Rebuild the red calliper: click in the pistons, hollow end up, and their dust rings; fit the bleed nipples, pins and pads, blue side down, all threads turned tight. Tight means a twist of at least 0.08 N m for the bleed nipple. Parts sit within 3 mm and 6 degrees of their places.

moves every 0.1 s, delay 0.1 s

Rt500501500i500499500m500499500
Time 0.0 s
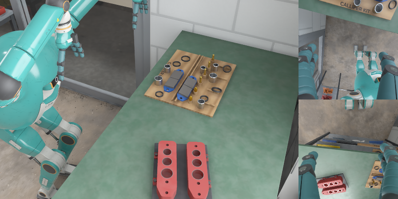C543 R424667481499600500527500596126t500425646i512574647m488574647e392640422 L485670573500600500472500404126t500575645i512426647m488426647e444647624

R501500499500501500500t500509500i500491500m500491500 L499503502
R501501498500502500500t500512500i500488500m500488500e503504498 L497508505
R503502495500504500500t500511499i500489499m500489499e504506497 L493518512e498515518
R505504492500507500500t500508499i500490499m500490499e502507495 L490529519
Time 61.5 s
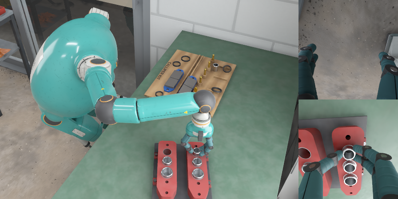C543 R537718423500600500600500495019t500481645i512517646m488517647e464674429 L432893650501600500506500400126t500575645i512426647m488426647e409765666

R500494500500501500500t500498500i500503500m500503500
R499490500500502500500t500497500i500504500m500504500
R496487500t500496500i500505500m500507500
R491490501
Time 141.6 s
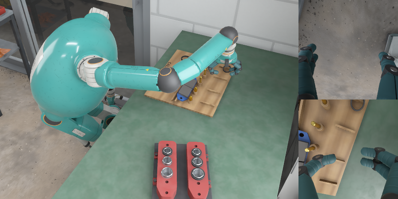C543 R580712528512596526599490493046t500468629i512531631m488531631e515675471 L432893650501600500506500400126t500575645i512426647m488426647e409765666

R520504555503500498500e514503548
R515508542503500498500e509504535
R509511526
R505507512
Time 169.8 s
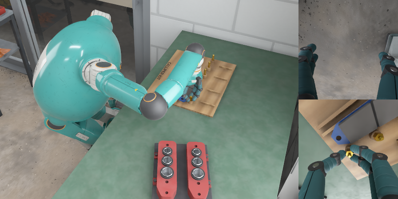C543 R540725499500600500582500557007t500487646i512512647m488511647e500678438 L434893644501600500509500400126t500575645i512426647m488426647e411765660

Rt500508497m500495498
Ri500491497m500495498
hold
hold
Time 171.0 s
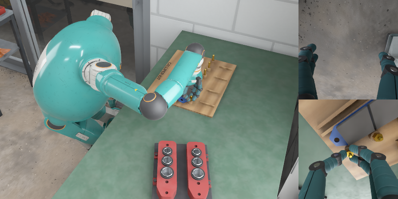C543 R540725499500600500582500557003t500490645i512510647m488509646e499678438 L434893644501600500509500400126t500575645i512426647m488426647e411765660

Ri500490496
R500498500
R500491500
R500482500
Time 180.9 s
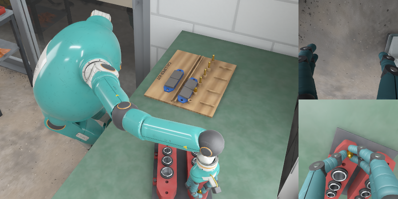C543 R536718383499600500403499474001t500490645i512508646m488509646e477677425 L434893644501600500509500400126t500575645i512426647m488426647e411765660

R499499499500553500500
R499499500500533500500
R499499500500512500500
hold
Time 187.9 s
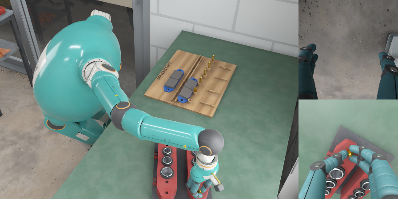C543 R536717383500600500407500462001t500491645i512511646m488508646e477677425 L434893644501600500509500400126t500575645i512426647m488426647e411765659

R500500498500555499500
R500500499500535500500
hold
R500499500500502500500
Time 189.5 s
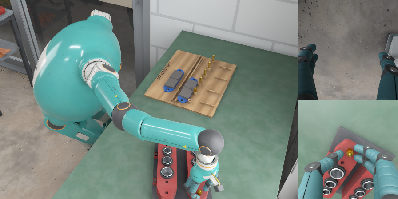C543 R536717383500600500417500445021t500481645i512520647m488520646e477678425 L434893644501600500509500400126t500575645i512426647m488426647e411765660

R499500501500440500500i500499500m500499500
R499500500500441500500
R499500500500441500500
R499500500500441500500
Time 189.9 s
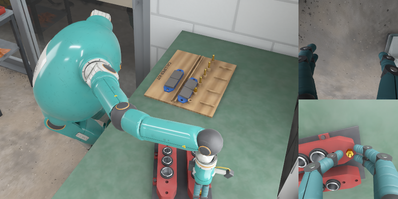C543 R535717383500600500489500401021t500481645i512519647m488519646e476677425 L434893644501600500509500400126t500575645i512426647m488426647e411765660

R499500499500441500500
R499500499500441500500
R499500499499440500500
R499500499499440500500
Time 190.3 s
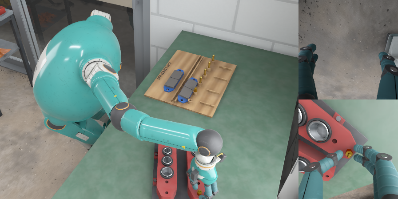C543 R535717383500600500569500428021t500481645i512519647m488519646e476677425 L434893644501600500509500400126t500575645i512426647m488426647e411765660

R499500499500441501500
R500500499500441501500e503498502
R501500499500441500500
R500499499500438500500
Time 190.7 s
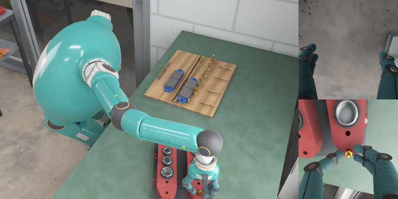C543 R535717383500600500600500494021t500481645i512519647m488519646e476677425 L434893644501600500509500400126t500575645i512426647m488426647e411765660

R500500499500439500500
R501500499500441500500
R501500499500441501500
R501501500500440501500
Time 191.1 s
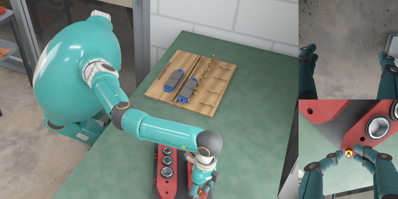C543 R535717382500600500558500581021t500481645i512519647m488519646e477677425 L434893644501600500509500400126t500575645i512426647m488426647e411765660

R502501500500440500500
R501501499500445500500
R501500499500465500500
hold
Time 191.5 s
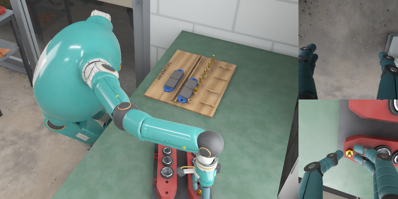C543 R535717382500600500481500598021t500481645i512519647m488519646e478678425 L434893644501600500509500400126t500575645i512426647m488426647e411765660

R500500500
R500500500500500500500
hold
R500500500
R500500500500501500500t500504500i500495500m500497500
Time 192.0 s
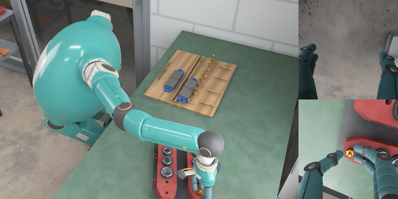C543 R536717382500600500476500597021t500481645i512519647m488519646e478678426 L434893644501600500509500400126t500575645i512426647m488426647e411765660

R499500500500505500500t500505500m500496500
R499500500500508500500t500505500i500494500m500496500
R499500499499507500500t500505500i500494500m500496500
R500500500499504500500t500505500i500494500m500496500
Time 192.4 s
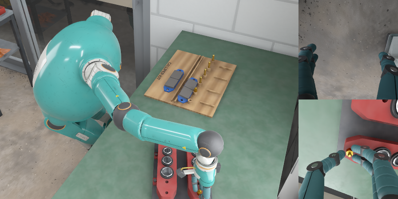C543 R535717382500600500484500599011t500486645i512514647m488515646e478678425 L434893644501600500509500400126t500575645i512426647m488426647e411765660

R500500500500502500500t500505500i500494499m500496500
R500500500500502500500t500501500i500493499m500496500
Rt500499500i500493499m500495500
R500501500500505500500m500495500
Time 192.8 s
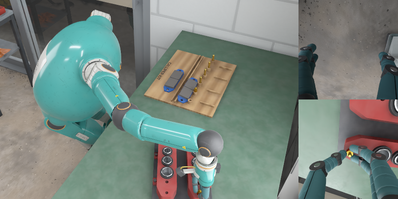C543 R535717382500600499487501599005t500488646i512510648m488511647e478678425 L434893644501600500509500400126t500575645i512426647m488426647e411765660

R500501499500525500500t500505498i500496498m500499499
R499501499500547500500t500510496i500493497m500497498
R499501500500557500500t500514494i500490495m500493496
R499500500500559499500t500514494i500489495m500491496
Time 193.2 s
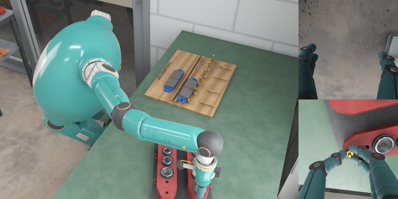C543 R535717382499600500533501594003t500489645i512509647m488510646e477678425 L434893644501600500509500400126t500575645i512426647m488426647e411765660

R499500501500558499500i500489495
R499500501500558500500
R500500501500559500500
R500500501500559499500
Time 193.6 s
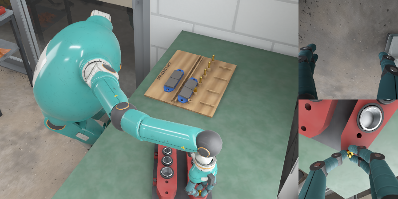C543 R534717382499600500593501537002t500490645i512508647m488509646e476677425 L434893644501600500509500400126t500575645i512426647m488426647e411765660

R500500502500559499500
R501500501500559500500
R501500501500559500500
R501500501500559499500
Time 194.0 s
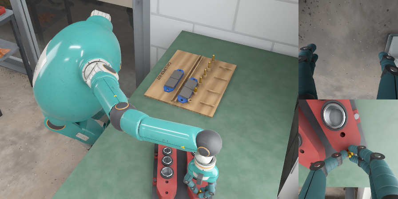C543 R534717383499600500588501453001t500490645i512508647m488509646e476677425 L434893644501600500509500400126t500575645i512426647m488426647e411765660

R502500501500559499500
R502500501500559500500
R502500500500558500500e503499501
R502500500500558500500
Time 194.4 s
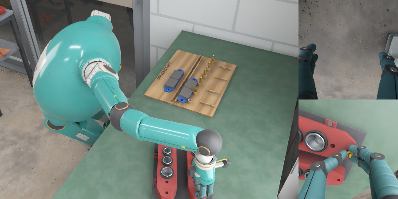C543 R535717383500600500521500402001t500490645i512508647m488509646e476677425 L434893644501600500509500400126t500575645i512426647m488426647e411765660

R502500500500559500500
R502500499500559500500
R502500499500559500500
R501500499500559500500
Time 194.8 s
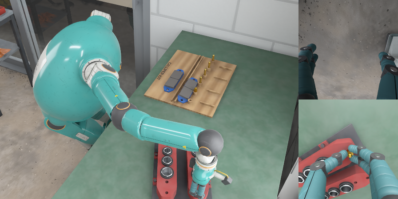C543 R536718383500600500439500421001t500490645i512508647m488509646e477677425 L434893644501600500509500400126t500575645i512426647m488426647e411765660

R501500499500559500500
R501500499500558500500
R500500499499558500500
R500500499499555500500t500510495i500491496m500493497
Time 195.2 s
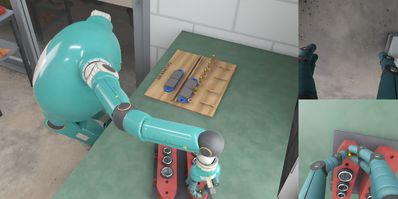C543 R536718382500600500400500495001t500490645i512508647m488509646e478678425 L434893644501600500509500400126t500575645i512426647m488426647e411765660

R500500499500535500500t500509496i500492497m500494498
hold
R500500500500502500500
hold
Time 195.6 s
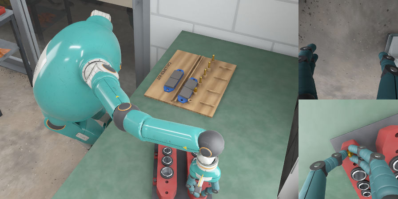C543 R536718382500600500407500536002t500490645i512508647m488510646e478678425 L434893644501600500509500400126t500575645i512426647m488426647e411765660

hold
R500499500500498500500t500506497i500494497m500495498
R500499500500496500500t500502499i500498499m500498499
R500499500500496500500t500499500i500501500m500501500
R500499500500493499500t500498500i500502500m500502500
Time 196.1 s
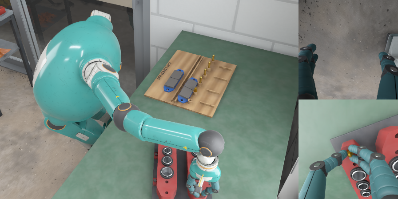C543 R536717382500600500406500533003t500490645i512509647m488510646e478678425 L434893644501600500509500400126t500575645i512426647m488426647e411765660

R500499501500474500500t500497500i500503500m500504500
R499499502500453500500t500496500i500504500m500505500
R499500502500443500500t500493500i500509499m500509500
R499500501500441500500i500509499
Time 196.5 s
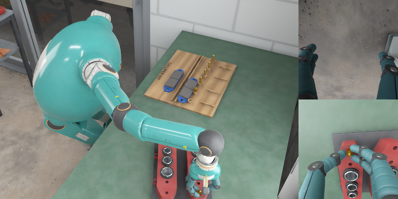C543 R536717383500600500400500496010t500486645i512513647m488514646e478678425 L434893644501600500509500400126t500575645i512426647m488426647e411765660

R500500501500440500500i500505499m500503500
R500500501500440500500i500501500
R499500500500441500500i500499500m500499500
R498501500500441501500
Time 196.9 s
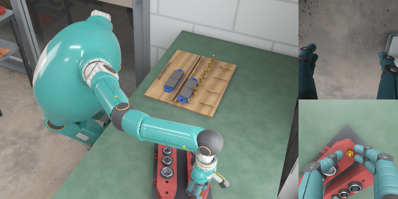C543 R536717383501600500439500421022t500481645i512520646m488519646e477678425 L434893644501600500509500400126t500575645i512426647m488426647e411765660

R499501500500441501500
R499500500500440500500
R499500500500440500500
R499500499500441500500
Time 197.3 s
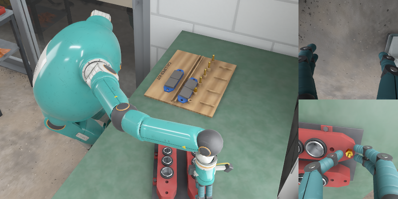C543 R535717383500600500522500402021t500481645i512519646m488519646e476678425 L434893644501600500509500400126t500575645i512426647m488426647e411765660

R499500499500441500500
R499500499500441500500
R499500499500441500500
R500500499500441501500
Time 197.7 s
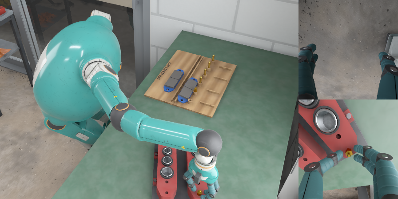C543 R535717383500600500589500454021t500481645i512519646m488519646e476678425 L434893644501600500509500400126t500575645i512426647m488426647e411765660

R501500499500440501500
R501500499500440500500e501498501
R500500499500441500500
R500499499500441500500
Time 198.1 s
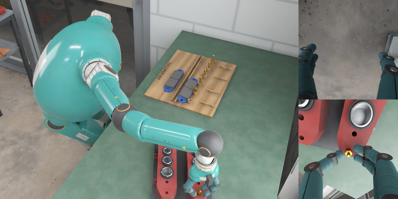C543 R535717382499600500592500539021t500481645i512519646m488519646e477678425 L434893644501600500509500400126t500575645i512426647m488426647e411765660

R501500499500441500500
R501500499500441500500
R501501500500440500500
R502501500500444500500
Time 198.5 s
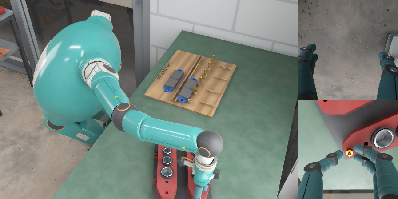C543 R535717382500600500540500592021t500481645i512519646m488519646e478678425 L434893644501600500509500400126t500575645i512426647m488426647e411765660

R501501499500465500500
R500500499500487500500
R500500500
hold
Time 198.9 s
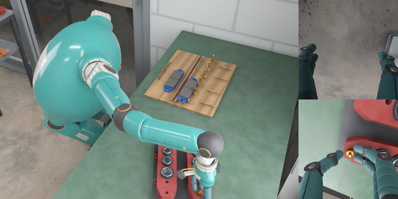C543 R535717382500600500477500597021t500481645i512519646m488519646e478679425 L434893644501600500509500400126t500575645i512426647m488426647e411765660

Rt500504500i500496500m500496500
R500500500499499500500t500505500
R500500500499497501500t500505500i500495500m500496500
R500500500500498501500t500505500i500495500m500496500
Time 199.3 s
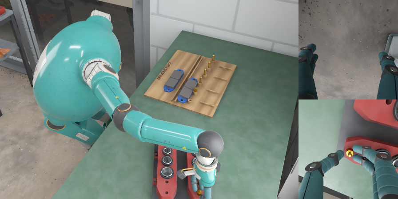C543 R536717382500600500476500597016t500484645i512516646m488516646e478679425 L434893644501600500509500400126t500575645i512426647m488426647e411765660

R500500500501501500500t500505500i500495500m500496500
Rt500505500i500495500m500496500
R500500500500502500500t500501500i500495500m500495500
R500500500500502500500t500499500i500494500m500495500
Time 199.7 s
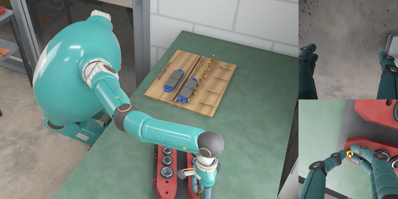C543 R535717382500600500475500597006t500489646i512512647m488512646e479679425 L434893644501600500509500400126t500575645i512426647m488426647e411765660

R500500500500506500500i500493499m500501500
R500500500500525500500t500503499i500497499m500499500
R499501500500547500500t500508497i500495497m500496498
R499501500500558500500t500513495i500492496m500491496
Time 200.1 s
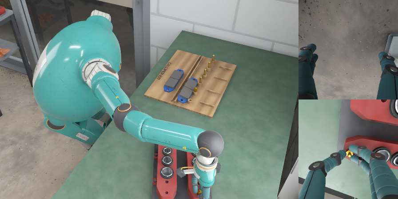C543 R535717382499600500492500600005t500488646i512510648m488511647e479679425 L434893644501600500509500400126t500575645i512426647m488426647e411765660

R499500500500560500500t500514493i500490495m500489495
R499500501500560500500t500513494m500490496
R499500501499560500500t500512495i500491496m500492497
R499500501499560500500t500513494i500490496m500491496
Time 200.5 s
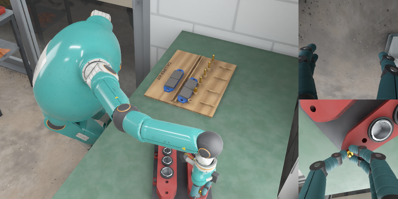C543 R535718382499600500571500571002t500490645i512509647m488509646e478679425 L434893644501600500509500400126t500575645i512426647m488426647e411765660

R500500502500560499500
R500500502500560499500
R501500502500560500500i500491496
R501500501500560500500e500496501
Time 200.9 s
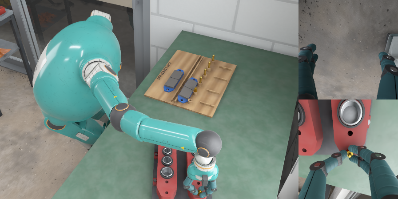C543 R534718382500600500600500501002t500490645i512509646m488509646e476678425 L434893644501600500509500400126t500575645i512426647m488426647e411765660

R501500501500560499500
R501499501500560499500
R502500501500560500500
R502500501500560500500
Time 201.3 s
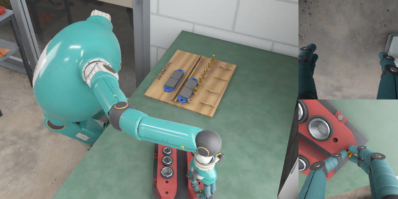C543 R535718383500600500556500417001t500490645i512508646m488509646e475677425 L434893644501600500509500400126t500575645i512426647m488426647e411765660

R502500500500560500500
R502499500500560500500
R502499500500560500500
R502500499500560499500
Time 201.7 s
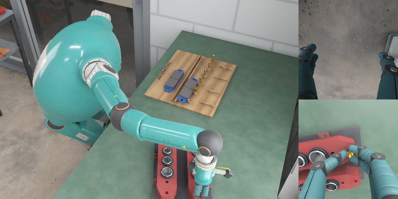C543 R535718383500600500471500404001t500490645i512508646m488509646e476678425 L434893644501600500509500400126t500575645i512426647m488426647e411765660

R501500499500560500500
R501499499500560500500
R501500499500560500500
R500500499500560500500
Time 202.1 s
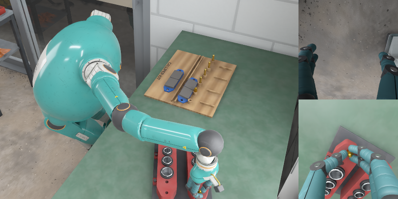C543 R536718383500600500408500462001t500490645i512509646m488509646e477678425 L434893644501600500509500400126t500575645i512426647m488426647e411765660

R500499499500556500500
R500499499500535500500
R500499500500513500500t500510495i500493497m500492497
Rt500508497i500494498m500493498
